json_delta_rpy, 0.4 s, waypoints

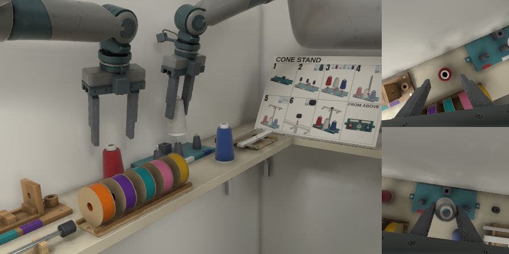R 645 -71 146, 25 6 -97, 20 -98 0, 48. L 576 165 137, 26 -2 -97, -6 -100 0, 76. Base. Camera -198 538 365, 76 -60 -25, -62 -78 -4

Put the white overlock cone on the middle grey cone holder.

{"right": {"position": {"x": 0.8, "y": -0.7, "z": -27.1}, "rotation": {"roll": -0.1, "pitch": -0.3, "yaw": 0.1}, "grip": 0.30}, "left": {"position": {"x": -0.1, "y": 0.5, "z": 0.2}, "rotation": {"roll": 0.0, "pitch": 0.3, "yaw": 0.5}}, "base": {"forward": 0.0, "left": -0.4, "turn_left": 0.0}}
